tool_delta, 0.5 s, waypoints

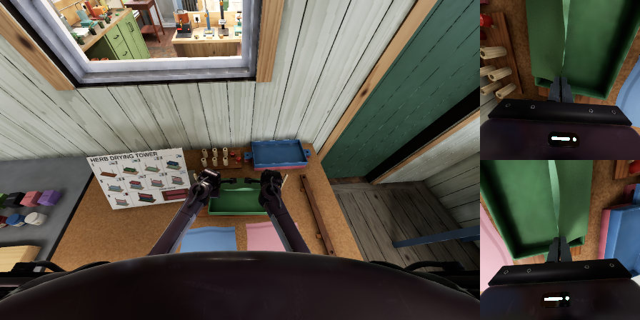R 120 745 348, 0 97 25, 1 -25 97, 2. L -114 744 347, 0 97 24, 0 24 -97, 2. Base. Head 0 54. Camera 842, 0 82 58, 100 0 0

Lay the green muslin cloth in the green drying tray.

R500477513500500500503 L500523514501500500503 B500500500
